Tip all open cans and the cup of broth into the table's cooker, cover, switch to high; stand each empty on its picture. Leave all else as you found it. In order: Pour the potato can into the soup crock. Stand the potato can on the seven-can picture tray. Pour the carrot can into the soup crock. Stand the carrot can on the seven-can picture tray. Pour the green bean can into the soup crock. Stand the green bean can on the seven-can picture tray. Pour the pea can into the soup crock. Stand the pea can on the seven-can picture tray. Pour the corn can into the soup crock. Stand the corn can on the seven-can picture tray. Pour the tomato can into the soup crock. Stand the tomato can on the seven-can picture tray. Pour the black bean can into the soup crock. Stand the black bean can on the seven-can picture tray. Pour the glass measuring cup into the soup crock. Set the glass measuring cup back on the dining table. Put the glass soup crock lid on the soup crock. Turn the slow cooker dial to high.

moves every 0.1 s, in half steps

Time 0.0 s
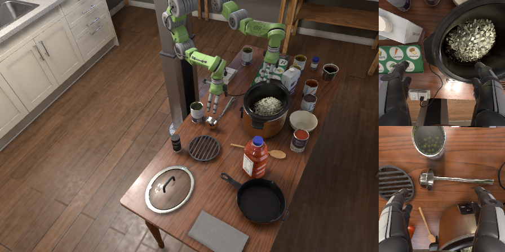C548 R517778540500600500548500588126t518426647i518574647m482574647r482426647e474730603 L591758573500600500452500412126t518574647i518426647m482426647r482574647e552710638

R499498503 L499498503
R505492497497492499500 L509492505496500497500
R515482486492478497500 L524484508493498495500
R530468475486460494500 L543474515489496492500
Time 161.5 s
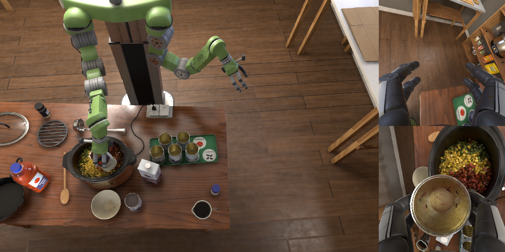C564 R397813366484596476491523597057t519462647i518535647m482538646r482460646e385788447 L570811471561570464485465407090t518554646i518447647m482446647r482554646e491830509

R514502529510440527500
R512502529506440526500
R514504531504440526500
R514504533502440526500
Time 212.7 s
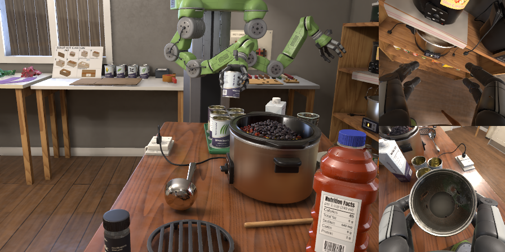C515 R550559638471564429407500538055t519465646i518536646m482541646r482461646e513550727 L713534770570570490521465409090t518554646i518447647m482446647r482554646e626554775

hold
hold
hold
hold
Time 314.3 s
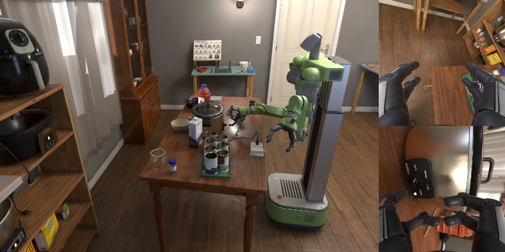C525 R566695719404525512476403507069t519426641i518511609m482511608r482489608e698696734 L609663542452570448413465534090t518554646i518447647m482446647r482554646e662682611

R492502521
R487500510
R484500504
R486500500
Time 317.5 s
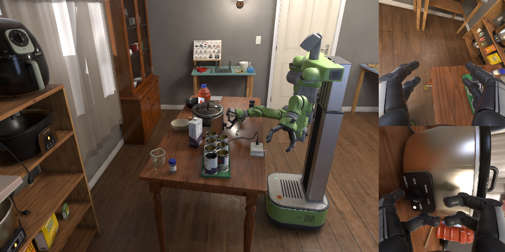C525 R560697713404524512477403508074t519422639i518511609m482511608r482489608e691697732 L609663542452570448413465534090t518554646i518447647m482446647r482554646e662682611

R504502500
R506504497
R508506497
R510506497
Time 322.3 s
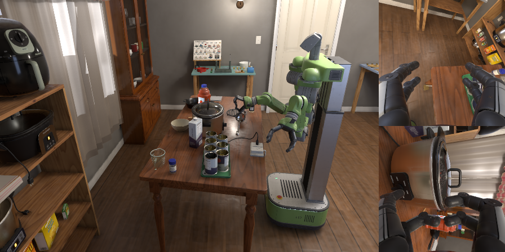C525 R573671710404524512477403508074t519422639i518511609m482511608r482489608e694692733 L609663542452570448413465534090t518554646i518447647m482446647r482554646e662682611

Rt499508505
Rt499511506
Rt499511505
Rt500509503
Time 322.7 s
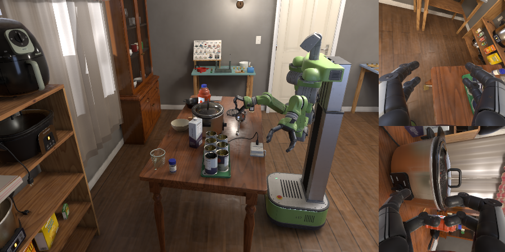C525 R573671710404524512477403508064t518431644i518511609m482511608r482489608e694692733 L609663542452570448413465534090t518554646i518447647m482446647r482554646e662682611

Rt500505502
hold
hold
hold
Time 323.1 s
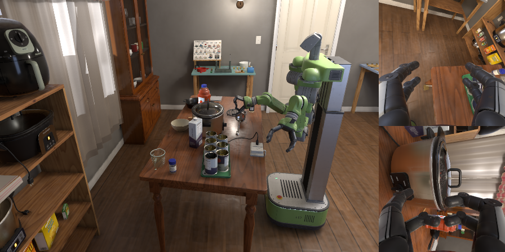C525 R573671710404524512477403508059t518436646i518511609m482511608r482489608e694692733 L609663542452570448413465534090t518554646i518447647m482446647r482554646e662682611

hold
R498520502
R492542503
R490560501500500498500
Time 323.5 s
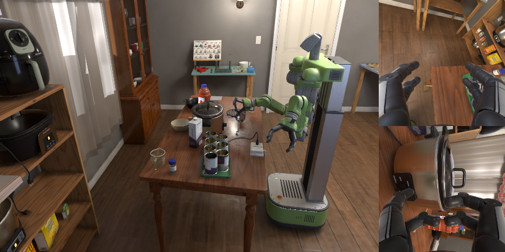C525 R571677710404524512477403508059t518436646i518511609m482511608r482489608e695693733 L609663542452570448413465534090t518554646i518447647m482446647r482554646e662682611

R490566501t500501500
R490562501
R492550503
R496532502
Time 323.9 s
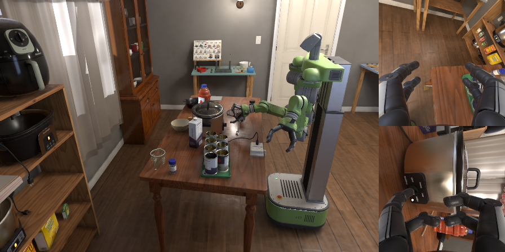C525 R569689710404525512476403508058t518437646i518511609m482511608r482489608e696696734 L609663542452570448413465534090t518554646i518447647m482446647r482554646e662682611

R498522502
hold
hold
hold
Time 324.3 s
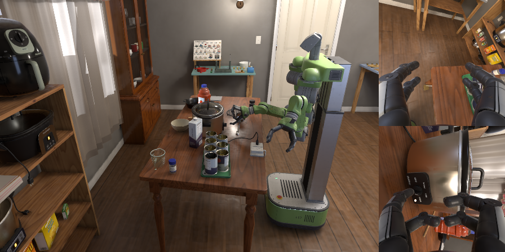C525 R569691710404525512476403508058t518437646i518511609m482511608r482489608e696696734 L609663542452570448413465534090t518554646i518447647m482446647r482554646e662682611

hold
hold
hold
R492502501
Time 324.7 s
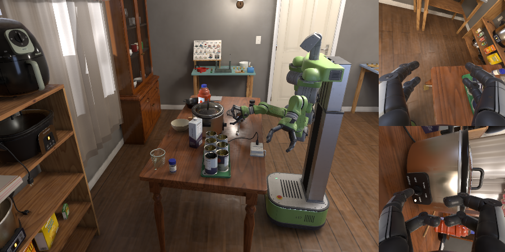C525 R569691710404525512476403508058t518437646i518511609m482511608r482489608e696696734 L609663542452570448413465534090t518554646i518447647m482446647r482554646e662682611

R482506502
R478506505
R478506505
R480502504
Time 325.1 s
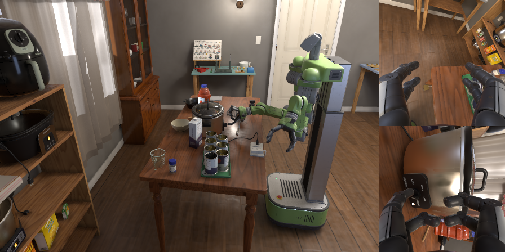C525 R564692711404525512476403508058t518437646i518511609m482511608r482489608e693697732 L609663542452570448413465534090t518554646i518447647m482446647r482554646e662682611

R485502506
R491500505
R493500505
R493500505
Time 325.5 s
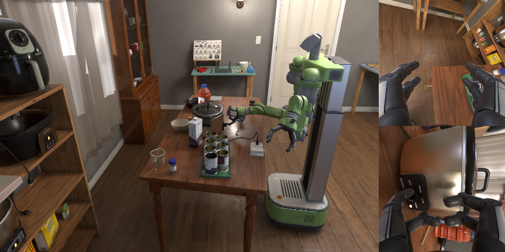C525 R561692711404525512476403508058t518437646i518511609m482511608r482489608e691696732 L609663542452570448413465534090t518554646i518447647m482446647r482554646e662682611

R493500505
R497502506
R499504510
R501502512
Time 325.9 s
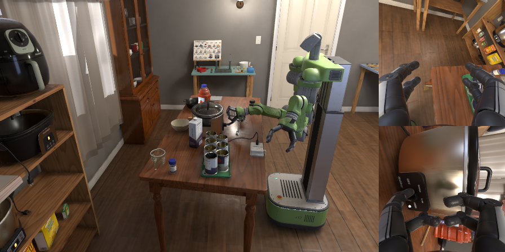C525 R560693713404525512476403508058t518437646i518511609m482511608r482489608e690697732 L609663542452570448413465534090t518554646i518447647m482446647r482554646e662682611

R503500512
R503498512
R503500512t500500499
R504500514t500494497
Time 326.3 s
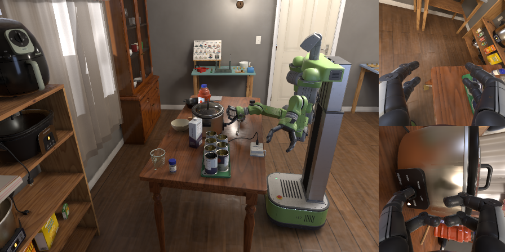C525 R560693714404525512476403508057t519438646i518511609m482511608r482489608e691696732 L609663542452570448413465534090t518554646i518447647m482446646r482554646e662682611

R504502514t499489495
R504506516t498489495
R506510515t496489494
R506514517t495495497
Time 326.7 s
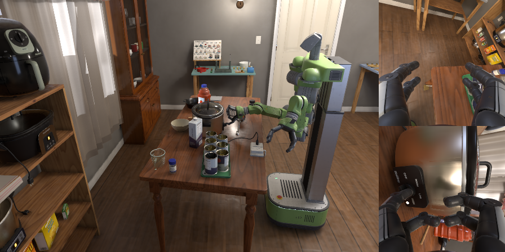C525 R561693716404524512477403509060t518436642i518511609m482511608r482489608e692697732 L609663542452570448413465534090t518554646i518447647m482446647r482554646e662682611

R506516515t495500499
R503518510t497507501
R503518506t500510502
R500516504t504510502
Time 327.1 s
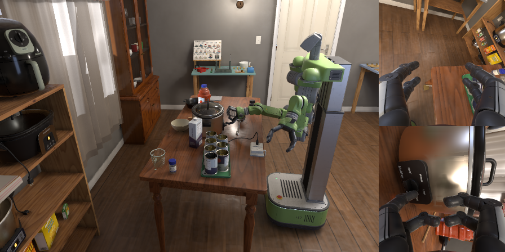C525 R561695718404525512476403508047t515448644i518511609m482511608r482489608e693697733 L609663542452570448413465534090t518554646i518447647m482446647r482554646e662682611

R500512504t507503503
Rt508495502
Rt508485501
R498500500t505476497
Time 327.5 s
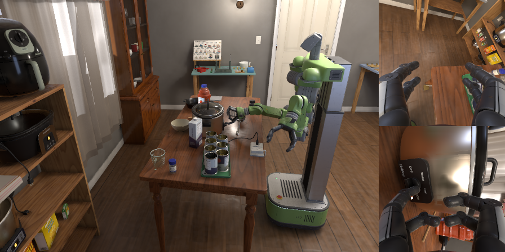C525 R562695718404525512476403508047t524448647i518511609m482511608r482489608e694697733 L609663542451570448413465534090t518554646i518447647m482446647r482554646e662682611

R498498502t498469493
R500498502t491469492
R504502503t491472491
R509506507t490478492
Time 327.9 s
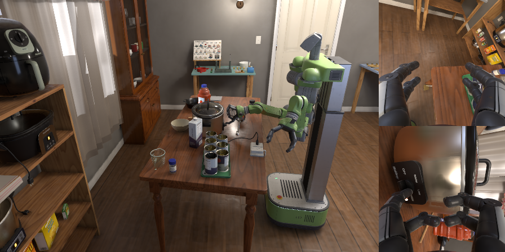C525 R561692718403523512478403509062t517433645i518511609m482511608r482489608e693696733 L609663541452570448413465534090t518554646i518447647m482446647r482554646e662682611

R511506509t491487493
R521508506t495491494
R532504502t500492496
R544484499t506503501
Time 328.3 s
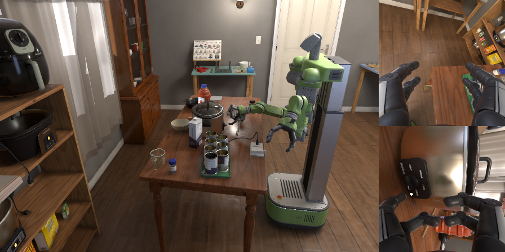C525 R566692719404525512476403508072t513424640i518511609m482511608r482489608e697696734 L608663542452570448413465534090t518554646i518447647m482446647r482554646e662682611

R552460496t506512505
R550438496t504512506
R542424495t502508504
R530430498
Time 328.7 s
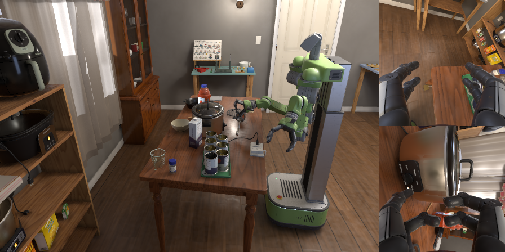C525 R575680717404525512476403508059t518436646i518511609m482511608r482489608e702693736 L609663542452570448413465534090t518554646i518447647m482446647r482554646e662682611

R522446499
R512470501
hold
hold
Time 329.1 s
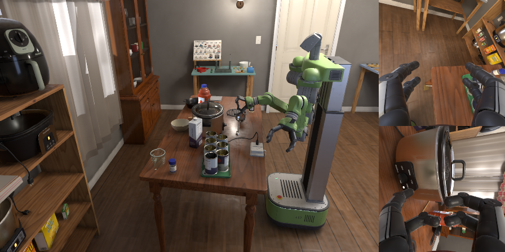C525 R577675717404525512476403508058t518437646i518511609m482511608r482489608e702692736 L609663542452570448413465534090t518554646i518447647m482446647r482554646e662682611

hold
hold
hold
Rt500499500i500503509m500502509r500497509
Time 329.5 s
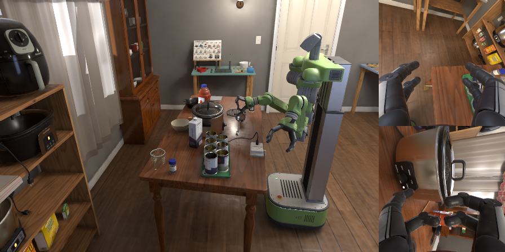C525 R577675717404525512476403508058t518437646i518511609m482511609r482489609e702692736 L609663542452570448413465534090t518554646i518447647m482446647r482554646e662682611

Rt500495501i500517529m500517529r500482529
Rt500493501i500544537m500544537r500456537
Rt500492501i500552527m500553527r500448527
Rt500494500i500544509m500544509r500456509
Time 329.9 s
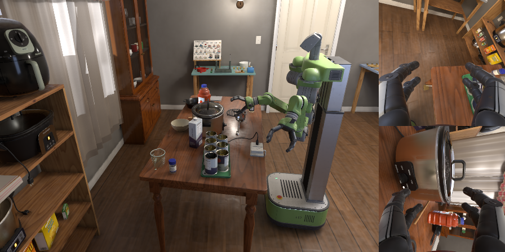C525 R577675717404525512476403508114t518428647i518558648m482559648r482442648e702692736 L609663542452570448413465534090t518554646i518447647m482446647r482554646e662682611

Ri500524499m500524499r500476499
hold
hold
Rm500501500r500499500
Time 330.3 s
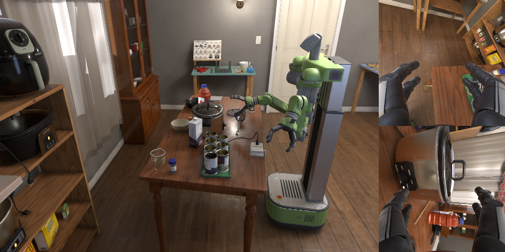C525 R577675717404525512476403508126t518426647i518574647m482574646r482426646e702692736 L609663542452570448413465534090t518554646i518447647m482446647r482554646e662682611

hold
hold
hold
hold
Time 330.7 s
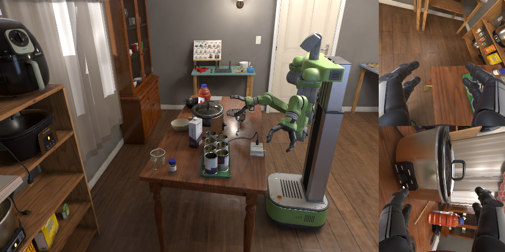C525 R577675717404525512476403508126t518426647i518574646m482574647r482426646e702692736 L609663542452570448413465534090t518554646i518447647m482446647r482554646e662682611

hold
hold
hold
hold
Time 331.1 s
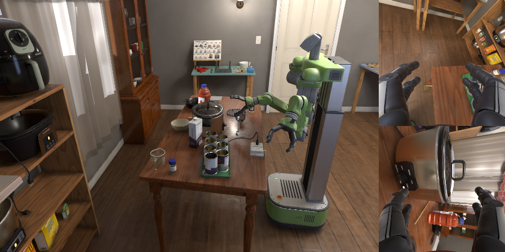C525 R577675717404525512476403508126t518426647i518574646m482574647r482426646e702692736 L609663542452570448413465534090t518554646i518447647m482446647r482554646e662682611

hold
hold
hold
hold
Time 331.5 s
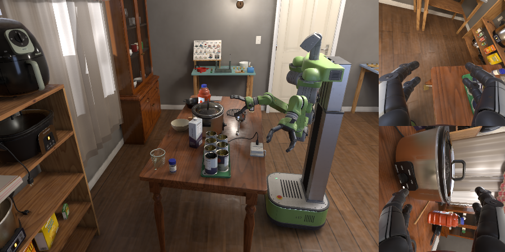C525 R577675717404525512476403508126t518426647i518574646m482574647r482426646e702692736 L609663542452570448413465534090t518554646i518447647m482446647r482554646e662682611

hold
hold
hold
hold
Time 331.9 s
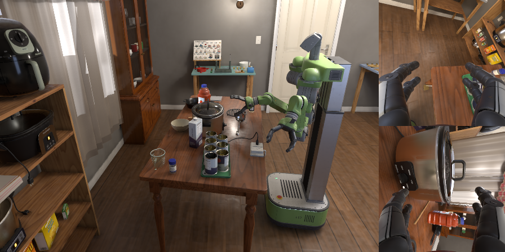C525 R577675717404525512476403508126t518426647i518574646m482574647r482426646e702692736 L609663542452570448413465534090t518554646i518447647m482446647r482554646e662682611

hold
hold
hold
hold
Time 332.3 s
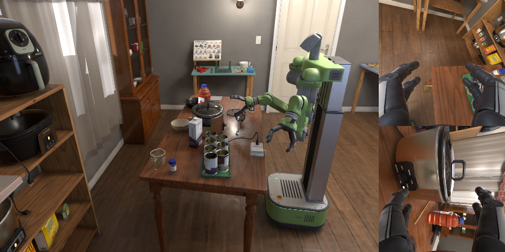C525 R577675717404525512476403508126t518426647i518574646m482574647r482426646e702692736 L609663542452570448413465534090t518554646i518447647m482446647r482554646e662682611

hold
hold
hold
hold
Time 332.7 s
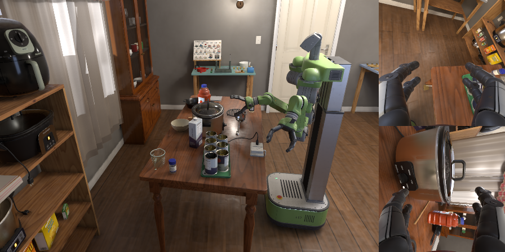C525 R577675717404525512476403508126t518426647i518574646m482574647r482426646e702692736 L609663542452570448413465534090t518554646i518447647m482446647r482554646e662682611

hold
hold
hold
hold
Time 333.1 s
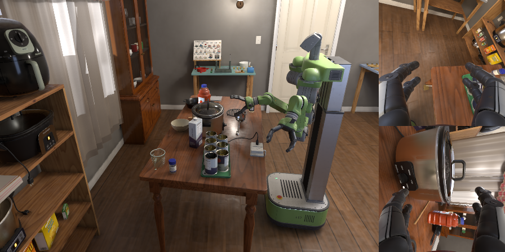C525 R577675717404525512476403508126t518426647i518574646m482574647r482426646e702692736 L609663542452570448413465534090t518554646i518447647m482446647r482554646e662682611

hold
hold
hold
hold
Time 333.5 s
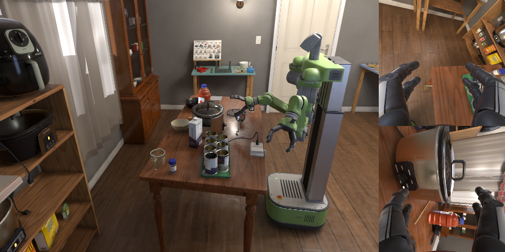C525 R577675717404525512476403508126t518426647i518574646m482574647r482426646e702692736 L609663542452570448413465534090t518554646i518447647m482446647r482554646e662682611

hold
hold
hold
hold
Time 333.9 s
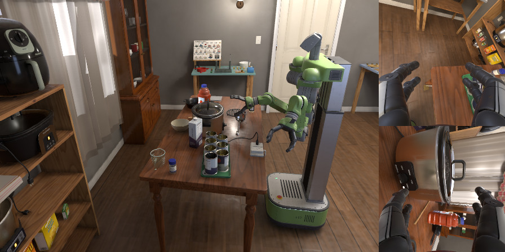C525 R577675717404525512476403508126t518426647i518574646m482574647r482426646e702692736 L609663542452570448413465534090t518554646i518447647m482446647r482554646e662682611

hold
hold
hold
hold
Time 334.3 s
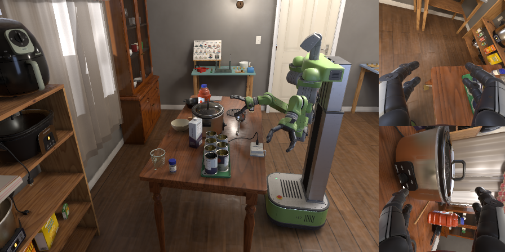C525 R577675717404525512476403508126t518426647i518574646m482574647r482426646e702692736 L609663542452570448413465534090t518554646i518447647m482446647r482554646e662682611

hold
hold
hold
hold
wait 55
done
